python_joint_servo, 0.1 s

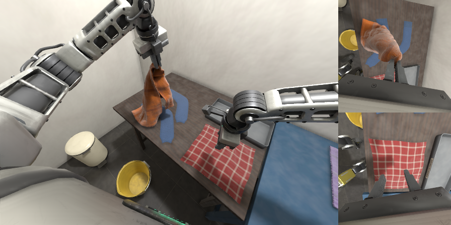R joints 103 29 -118 119 -99 66 5, 377 -95 962, 14 -1 -99, 99 -8 14, 50. L joints 78 39 -54 91 -113 103 97, 547 217 1136, 33 -3 -94, 77 -58 29, 5. Torso joints 482. Base. Head 18 48. Camera 115 24 1354, 64 21 -74, 31 -95 0
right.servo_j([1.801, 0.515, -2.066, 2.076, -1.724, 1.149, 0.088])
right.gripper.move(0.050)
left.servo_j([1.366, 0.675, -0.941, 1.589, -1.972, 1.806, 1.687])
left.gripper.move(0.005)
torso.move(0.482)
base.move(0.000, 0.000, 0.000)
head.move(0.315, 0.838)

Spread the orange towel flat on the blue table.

right.servo_j([1.799, 0.514, -2.067, 2.076, -1.728, 1.148, 0.090])
left.servo_j([1.419, 0.693, -0.941, 1.620, -1.959, 1.800, 1.704])
torso.move(0.483)
